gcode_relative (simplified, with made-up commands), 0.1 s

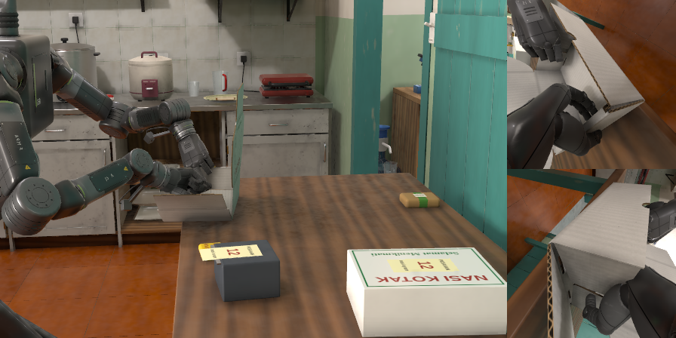R 493 -102 40, 84 -18 -51, 16 98 -9, 0, tips 16 34 108, 20 49 105, 7 45 63, -10 43 56, -22 41 51. L 488 109 43, 48 22 -85, -2 97 24, 19, tips 15 -31 123, 23 -65 124, 6 -65 124, -10 -42 58, -22 -41 52. Base. Camera 505 -1778 543, 6 97 -24, 100 -7 -1

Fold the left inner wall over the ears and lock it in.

T2 G91 G1 X0.0 Y0.0 Z0.0 A0.0 B0.0 C0.0 S0.0
T2 M100 (thumb) 0.7 -2.7 -1.2
T2 M100 (index) -0.2 2.6 -0.4
T2 M100 (middle) -0.3 2.5 -0.3
